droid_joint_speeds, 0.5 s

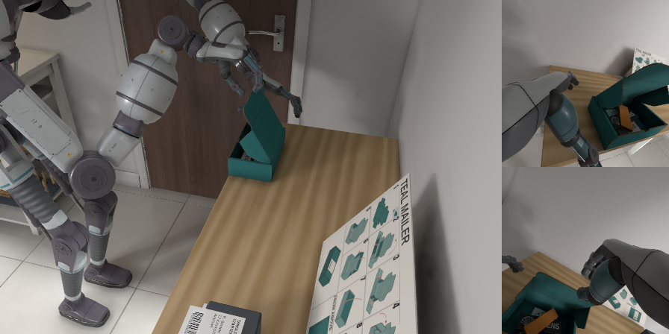R joints 50 -1 -46 120 -26 -93 38, 665 124 1062, 48 -1 -88, 88 -1 48, 30, tips 21 32 153, 29 83 154, 6 83 154. L joints 94 70 -109 98 16 12 115, 688 308 871, 6 -76 -65, -100 1 -9, 119, tips 22 44 131, 30 -159 131, 5 -159 132. Torso joints 497. Base. Camera 938 -922 1593, -19 77 -60, 97 25 2

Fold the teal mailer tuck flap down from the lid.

[0.00, 0.13, -0.08, -0.04, 0.07, 0.12, 0.16, 0.76, -0.001, 0.005, 0.000, 0.000, -0.002, 0.000, 0.000, -0.003, 0.000, -0.19, -0.06, 0.19, 0.03, 0.09, -0.12, -0.11, 0.00, -0.001, -0.023, 0.020, 0.000, 0.021, 0.019, 0.000, 0.023, 0.020, 0.000, 0.000, 0.000, 0.000]
